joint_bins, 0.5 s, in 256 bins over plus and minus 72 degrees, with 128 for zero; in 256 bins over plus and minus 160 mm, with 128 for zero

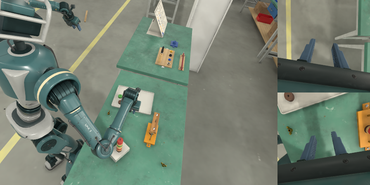R joints 1 46 3 119 -127 99 -7, 390 -349 140, 22 11 -97, 47 -88 0, 36. L joints -50 121 43 97 -95 58 54, 557 396 308, 47 14 -87, 29 -96 0, 41. Torso joints 435. Base. Camera -183 -763 1045, 58 38 -72, 66 -74 14

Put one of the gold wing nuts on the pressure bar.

146 124 76 130 113 129 162 84 128 128 128 128 128 128 128 94 128 128 128 128
